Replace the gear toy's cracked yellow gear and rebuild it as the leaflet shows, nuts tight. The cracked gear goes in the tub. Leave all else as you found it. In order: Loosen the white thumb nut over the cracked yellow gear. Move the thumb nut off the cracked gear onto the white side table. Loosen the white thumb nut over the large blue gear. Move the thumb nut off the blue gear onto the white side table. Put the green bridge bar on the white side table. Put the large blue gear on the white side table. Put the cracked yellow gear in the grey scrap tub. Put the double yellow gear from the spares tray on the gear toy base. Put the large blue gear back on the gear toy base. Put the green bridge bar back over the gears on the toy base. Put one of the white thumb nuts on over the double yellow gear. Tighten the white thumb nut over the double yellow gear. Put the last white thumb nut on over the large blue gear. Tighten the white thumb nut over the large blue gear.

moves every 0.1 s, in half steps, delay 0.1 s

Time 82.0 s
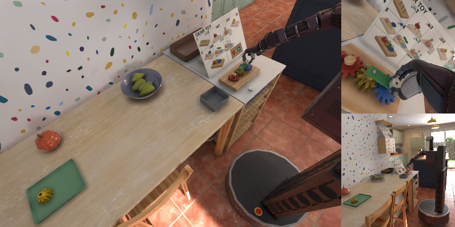C553 R602677472501600499435501576020t513523604i520556605m505556605r492534550l482533545e672599437

R500498500500448502500r500501501l500500502e496488500
R500498502502452502500t500505499i499497500m500497499
R500498500502450500500t500509498i499496500m500495499l501500500e524552498
R500498500502440500500t500512497i499495499r500501498l500501498
R500498500500430500500t499511497e506584496
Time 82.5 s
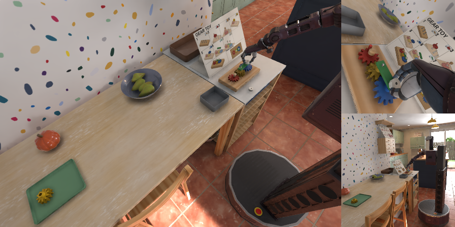C553 R602677472500600500406500535021t513522604i520555605m505555605r492535550l482534546e674600437

R500498500500422500500t498507498i500497499m500497499
R500498500500408500500t497506499m501499500
R500498498500398500500t498504499i500498499
R498498498498428502500t499501500i499499500m500499500
R498498498498466500500t500499500i499501500m499500500
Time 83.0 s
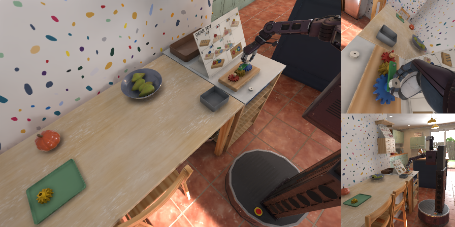C553 R602677472500600500406500465021t513523604i521556605m506556606r492536548l482535544e666615437

R500498496t500497500i500503500m499503500
R502498498502506498500t500496500i500505500m500505500
R500500498502544498500e550484498
R502500500500584498500m500503500r500500501l500500501
R502498496500596500500t499499500r500498503l500498502
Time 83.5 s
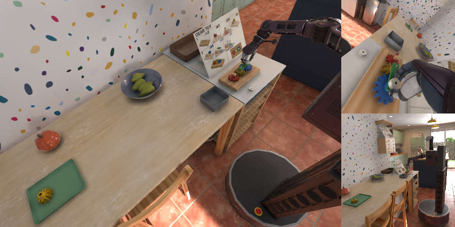C553 R601677473500600500408501461030t513518605i520560605m505560606r492536548l482535544e664615437

R500496494500588502500l500499502e554456496
R498496496500580502500r500499502l501498503
R500498496500572502500r500500502
R500498494500564502500l501499502
R500498494500560502500r500500502
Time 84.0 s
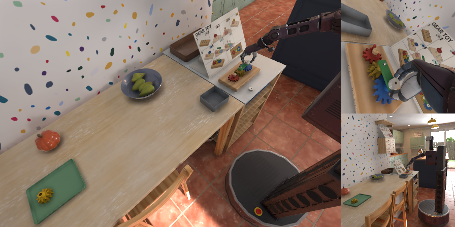C553 R602677473501600500406501534031t513517605i520561605m505561606r492534552l482533547e676604436

R498498496500564500500l500500502
R498498498500580500500r500500502
R498498500500596500500
R498498502502610502500r500500502e466542505
R498498500502616500500
